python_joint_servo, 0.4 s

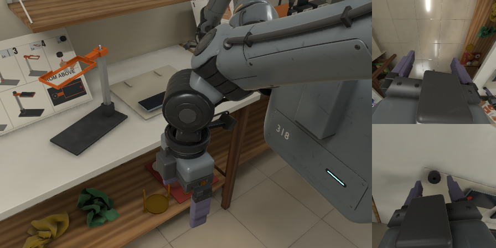R joints 45 126 -130 85 -11 28 -68, -148 -740 63, 0 -1 -100, 76 65 -1, 64. L joints 144 -1 -114 116 -42 38 -147, 315 -58 304, 0 0 -100, 0 -100 0, 94. Torso joints 512. Base. Camera 511 275 771, -39 -68 -62, -88 47 5
right.servo_j([0.786, 2.195, -2.277, 1.486, -0.188, 0.497, -1.192])
right.gripper.move(0.064)
left.servo_j([2.515, -0.020, -1.985, 2.033, -0.734, 0.660, -2.570])
left.gripper.move(0.094)
torso.move(0.512)
base.move(0.000, 0.000, 0.000)

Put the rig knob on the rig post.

right.servo_j([0.812, 2.196, -2.283, 1.476, -0.209, 0.498, -1.128])
